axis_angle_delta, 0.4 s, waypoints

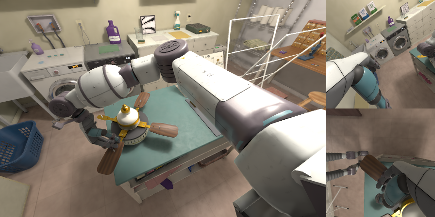R 506 45 164, -51 -77 -38, 11 37 -92, 15, tips 21 40 153, 34 76 155, 10 76 155. L 455 477 559, 1 0 -100, -100 0 -1, 119, tips 21 14 152, 30 -130 154, 6 -130 154. Base. Head -25 46. Camera 150 -34 687, 63 -29 -72, -42 -91 0

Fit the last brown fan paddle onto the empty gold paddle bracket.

right position: 0.1 -16.2 0.3; rotation: 0.97 -0.20 0.14 15.3; gripper: 1.6; thumb: 0.0 0.0 0.0
left position: 0.0 0.0 -0.1; rotation: 0.77 0.64 0.06 0.2
base: 0.0 0.0 0.0
head: 0.1 0.0
